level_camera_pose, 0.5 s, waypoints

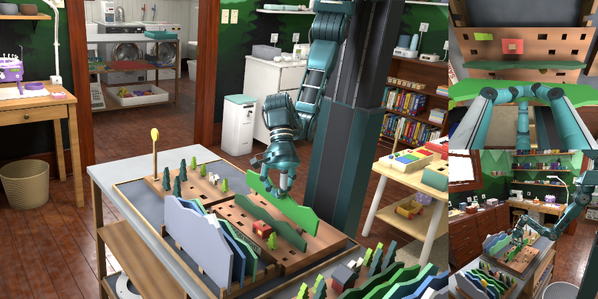R 182 512 928, 5 100 3, -10 -3 99, 2, tips 0 -6 147, 5 3 147, -14 8 152. Base. Camera 645, 3 39 92, 100 -6 0
R545628482505600503490497599002t500500500i500500500m500500500 B500500500

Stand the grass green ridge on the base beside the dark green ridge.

R546633482505600503489497599027t500519486i474485476m537478467
